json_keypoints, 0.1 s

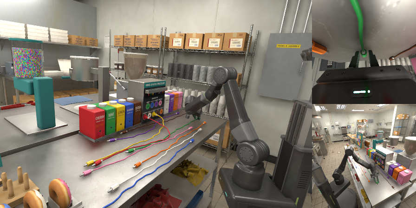R 270 -562 16, -39 -59 -71, 84 -55 0, 27. Base. Camera 508 891 471, 7 -97 -25, -99 -9 7
{"arm": {"points": [316.2, -491.2, 101.2, 250.2, -549.2, 16.1, 289.8, -575.0, 16.1]}, "base": [0.0, 0.0, 0.000]}

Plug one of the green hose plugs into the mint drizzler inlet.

{"arm": {"points": [317.6, -491.8, 101.4, 262.3, -556.6, 16.3, 279.1, -567.8, 16.3]}, "base": [0.1, 0.0, 0.000]}
